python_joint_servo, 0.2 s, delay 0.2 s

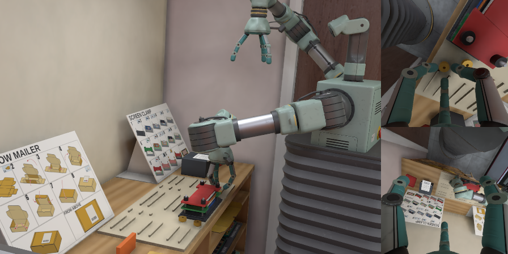R joints 132 9 -81 78 -107 144 113, 382 1 512, 0 0 -100, 0 100 0, 142, tips 0 -82 147, 71 41 147, -71 41 147. L joints 72 35 -86 116 -142 111 119, 424 137 48, 0 0 -100, 26 97 1, 31, tips 0 23 147, 21 -12 147, -20 -11 147. Torso joints 411. Base. Camera -282 1517 577, 51 -84 -20, -85 -53 6
right.servo_j([2.304, 0.157, -1.411, 1.357, -1.871, 2.513, 1.972])
right.gripper.move(0.142)
right.move_thumb(0.000, -0.082, 0.147)
right.move_index(0.071, 0.041, 0.147)
right.move_middle(-0.071, 0.041, 0.147)
left.servo_j([1.262, 0.618, -1.499, 2.022, -2.480, 1.932, 2.074])
left.gripper.move(0.031)
left.move_thumb(0.000, 0.023, 0.147)
left.move_index(0.021, -0.012, 0.147)
left.move_middle(-0.020, -0.011, 0.147)
torso.move(0.411)
base.move(0.000, 0.000, 0.000)

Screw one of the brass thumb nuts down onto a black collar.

left.servo_j([1.239, 0.615, -1.507, 2.012, -2.497, 1.914, 2.078])
